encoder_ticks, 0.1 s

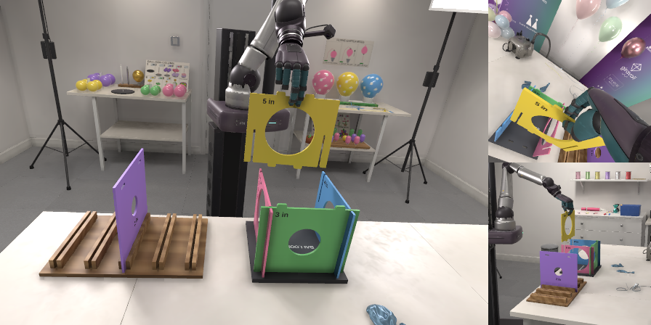R joints -88 28 -106 118 44 31 -20, 490 -21 1151, 10 -1 -99, 94 -32 10, 0, tips 15 38 123, 22 52 125, 6 52 124, -9 40 62, -21 38 55. Torso joints 727. Base. Camera 1116 -378 1283, -86 33 -40, 32 94 8
1044,2368,840,3392,2549,2406,1816,0,15,38,123,22,52,125,6,52,124,-9,40,62,-21,38,55,727,0,0,2048

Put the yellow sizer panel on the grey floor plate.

1011,2363,865,3410,2565,2378,1805,0,20,71,106,19,33,116,5,38,115,-10,40,62,-20,38,55,727,0,0,2048
